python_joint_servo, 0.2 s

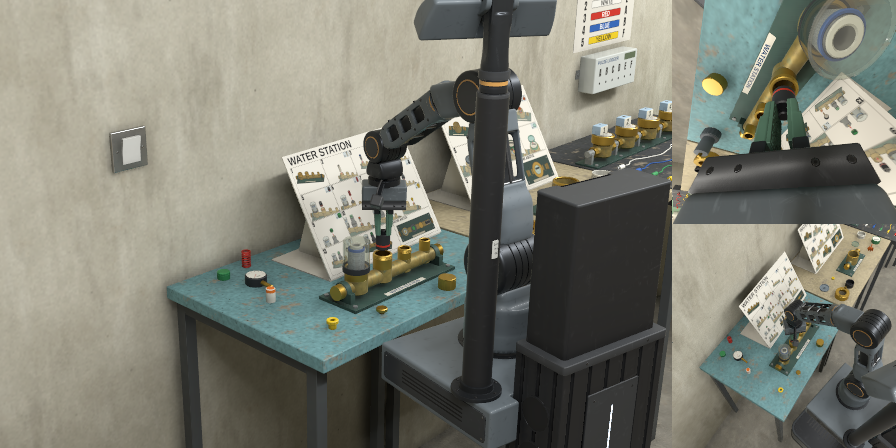R joints -1 6 119 0 55 36, 426 10 141, 0 0 -100, 57 82 0, 12. Torso joints 481. Camera -1162 1212 885, 78 -53 -35, -56 -83 0
arm.servo_j([-0.024, 0.106, 2.076, 0.005, 0.959, 0.629])
arm.gripper.move(0.012)
torso.move(0.481)

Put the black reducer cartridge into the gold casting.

arm.servo_j([-0.024, 0.122, 2.090, 0.005, 0.929, 0.628])
arm.gripper.move(0.008)
